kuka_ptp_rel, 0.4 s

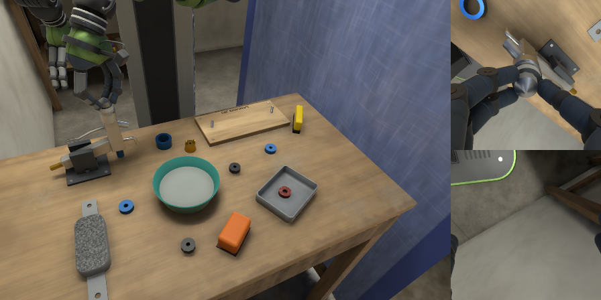R joints 0 -42 122 0 -110 0, 155 -221 106, 18 0 -98, 98 0 18, 126, tips 0 -75 146, 12 74 147, -12 74 147. L joints -43 -5 110 -10 -66 -166, 394 -45 190, 0 0 -100, 88 -48 0, 16, tips 0 19 145, 12 -15 146, -12 -14 146. Torso joints 816. Camera 923 180 563, -71 6 -70, 3 100 6

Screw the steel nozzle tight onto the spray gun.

L: PTP_REL {A1 -6.01, A2 5.48, A3 -5.82, A4 -23.81, A5 -21.09, A6 44.72}
L: GRIP(29.8)
L: SET_thumb({thumb_x 0.0, thumb_y 6.4, thumb_z 0.3})
L: SET_index({index_x 0.0, index_y -6.5, index_z 0.0})
L: SET_middle({middle_x 0.0, middle_y -7.7, middle_z 0.1})
